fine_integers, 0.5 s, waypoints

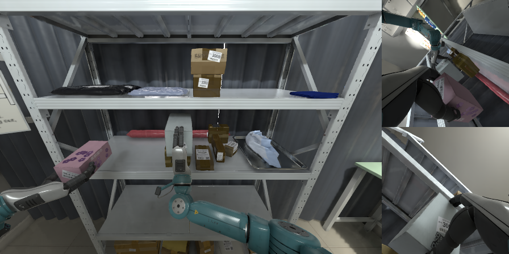R 603 48 172, 100 3 8, -8 -1 100, 96, tips 16 -22 117, 22 114 118, 4 113 120. L 470 365 152, 100 -1 9, 1 100 0, 69, tips 15 -6 125, 21 -89 126, 4 -90 125. Base. Head 0 22. Camera 138 1 426, 93 0 -37, 0 -100 0
60314,4823,17162,11387,11620,12715,9600,1639,-2201,11717,2167,11379,11837,401,11342,12006,47014,36481,15173,42,14811,-70,6874,1496,-587,12482,2118,-8920,12572,438,-9003,12544,0,0,0,15,3789

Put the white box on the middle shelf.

47423,-1352,16531,10411,10216,13289,9600,1313,-1328,12013,2065,9388,12439,502,10140,12209,46974,36449,15248,39,14789,-64,5380,1530,-3511,12179,2000,-6971,12512,419,-7981,12459,6,-1,-1,8,3797
